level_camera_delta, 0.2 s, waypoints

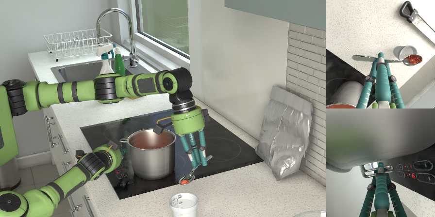R -179 647 1269, 25 28 93, 42 83 -36, 12. L 64 574 1034, 21 95 -25, 6 -27 -96, 17. Camera 710, -2 37 93, 100 6 0

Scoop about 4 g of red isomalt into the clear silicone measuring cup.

R500500500500500500488 L501500499500500500483
